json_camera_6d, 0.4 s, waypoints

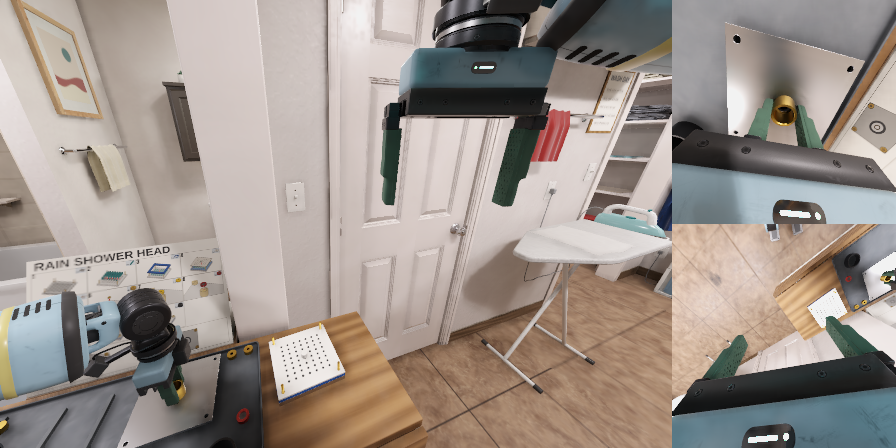R 117 -33 238, 0 93 37, -100 -1 3, 110. L -346 354 482, 0 93 37, -34 -35 88, 32. Base. Camera 543, 0 -93 -36
{"right": {"position": [0.117, -0.033, 0.238], "rotation": [-0.032, 0.366, -0.930, -0.999, -0.014, 0.029], "gripper": 0.110}, "left": {"position": [-0.346, 0.354, 0.482], "rotation": [-0.941, 0.128, -0.314, -0.339, -0.345, 0.875], "gripper": 0.032}, "base": [0.000, 0.000, 0.000]}

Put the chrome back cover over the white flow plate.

{"right": {"position": [0.117, -0.033, 0.238], "rotation": [-0.032, 0.366, -0.930, -0.999, -0.014, 0.029], "gripper": 0.110}, "left": {"position": [-0.328, 0.314, 0.474], "rotation": [-0.941, 0.127, -0.314, -0.339, -0.346, 0.875], "gripper": 0.000}, "base": [0.000, 0.000, 0.000]}
